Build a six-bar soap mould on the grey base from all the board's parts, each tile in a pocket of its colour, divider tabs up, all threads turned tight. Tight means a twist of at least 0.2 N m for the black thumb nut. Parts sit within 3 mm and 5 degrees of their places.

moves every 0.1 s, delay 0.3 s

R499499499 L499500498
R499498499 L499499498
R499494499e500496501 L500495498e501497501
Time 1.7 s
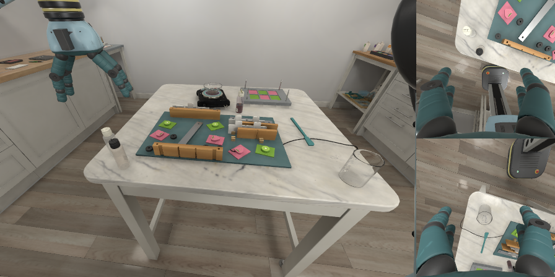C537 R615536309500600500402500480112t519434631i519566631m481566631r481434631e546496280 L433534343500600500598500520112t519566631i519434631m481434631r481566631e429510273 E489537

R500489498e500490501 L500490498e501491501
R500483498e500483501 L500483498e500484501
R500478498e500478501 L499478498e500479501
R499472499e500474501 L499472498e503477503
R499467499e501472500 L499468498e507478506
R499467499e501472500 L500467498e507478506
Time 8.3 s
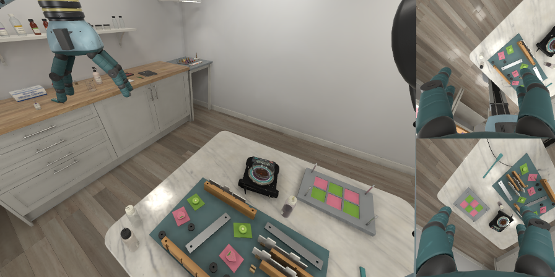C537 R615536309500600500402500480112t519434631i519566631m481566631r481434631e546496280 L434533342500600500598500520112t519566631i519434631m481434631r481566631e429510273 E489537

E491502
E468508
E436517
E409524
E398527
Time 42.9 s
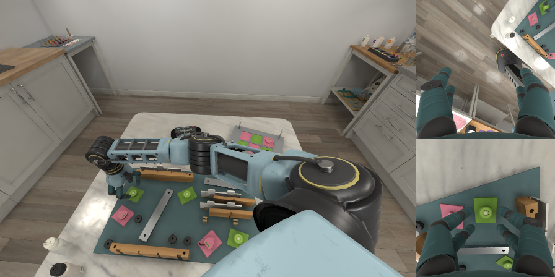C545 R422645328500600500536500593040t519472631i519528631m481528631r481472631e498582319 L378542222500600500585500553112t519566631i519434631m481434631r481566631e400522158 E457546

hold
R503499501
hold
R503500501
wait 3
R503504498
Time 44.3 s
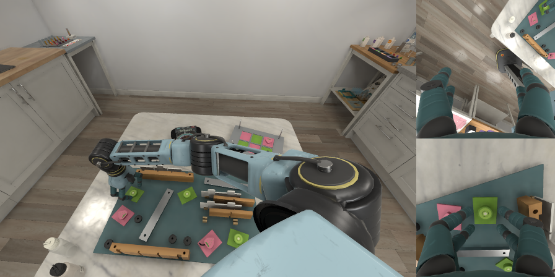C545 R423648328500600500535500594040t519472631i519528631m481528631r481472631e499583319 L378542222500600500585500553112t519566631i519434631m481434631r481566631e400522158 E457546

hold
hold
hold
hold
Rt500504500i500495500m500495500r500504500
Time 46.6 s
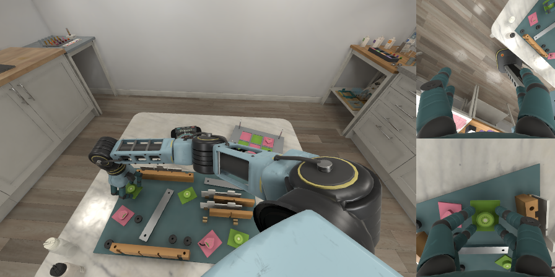C545 R424643328500600500536500593032t519475631i519524631m481524631r481475631e501582320 L378542222500600500585500553112t519566631i519434631m481434631r481566631e400522158 E457546

R562473533499522499500
R564486534499524499500e555502517
R565494534499524499500e556504512
R565498534500525499500
R565499534500525499500
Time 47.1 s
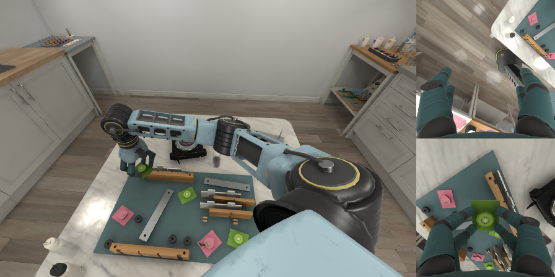C545 R441621337499600501556500583032t519475631i519524631m481524631r481475631e517579332 L378542222500600500585500553112t519566631i519434631m481434631r481566631e400523158 E457546

R565499534500525499500
R565499534500524499500
R564499534500524499500
R564500533500524500500
R564500533500524500500
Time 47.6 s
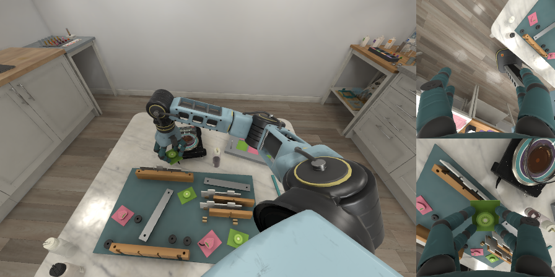C545 R467620351499600500581500558032t519475631i519524631m481524631r481475631e541578336 L378542222500600500585500553112t519566631i519434631m481434631r481566631e400522158 E457546

R564499533500524500500
R563499533500524499500
R563499533500524499500
R563499533500524499500
R563499534500524500500
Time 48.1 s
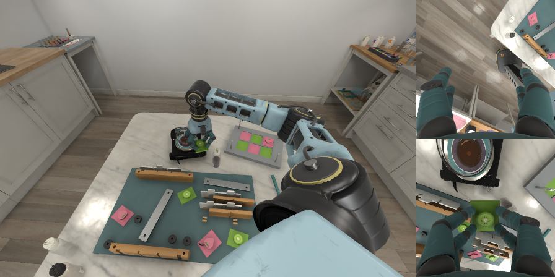C545 R493620365499600500596501527032t519475631i519524631m481524631r481475631e563572333 L378541222500600500585500553112t519566631i519434631m481434631r481566631e399522158 E457546

R563502533500524500500
R563508533501523500500
R562517532501523499500
R556533529501521499500
R547547524501518499500
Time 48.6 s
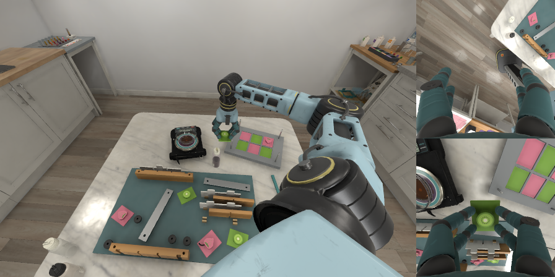C545 R519620379499600499600501493032t519475631i519524631m481524631r481475631e576562329 L378541222500600500585500553112t519566631i519434631m481434631r481566631e399522158 E457546

R532555516501512499500
R519556508501507499500
R508547502
R502535499
R500520498
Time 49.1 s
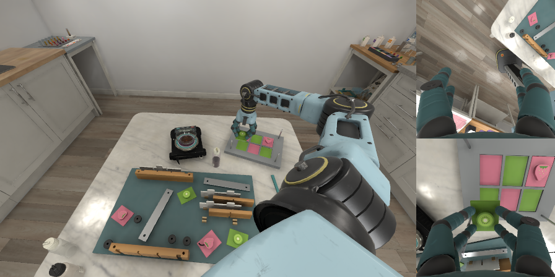C545 R540634391499600500594501465032t519475631i519524631m481524631r481475631e578561327 L378541222500600500585500553112t519566631i519434631m481434631r481566631e399522158 E457546

hold
hold
hold
hold
hold
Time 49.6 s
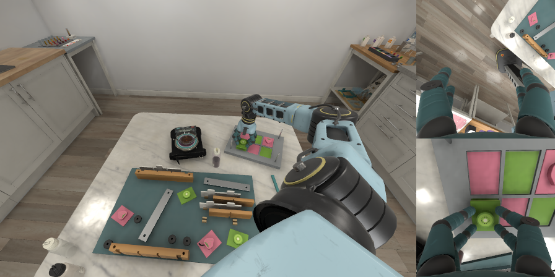C545 R542648392500600500593500463032t519475631i519524631m481524631r481475631e576568328 L378541222500600500585500553112t519566631i519434631m481434631r481566631e399522158 E457546

hold
R499499499
R498499498
hold
hold
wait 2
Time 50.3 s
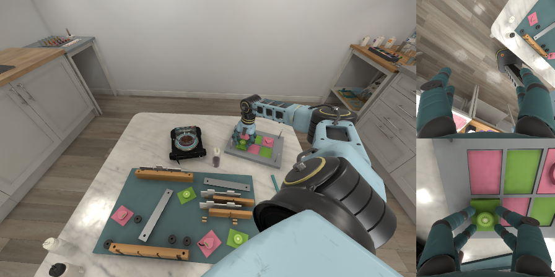C545 R541648392500600501593500463032t519475631i519524631m481524631r481475631e576568328 L378541222500600500585500553112t519566631i519434631m481434631r481566631e399522158 E457546

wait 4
R501502499
R502504499
R502506499
R501505499
R501505499
R501504499
hold
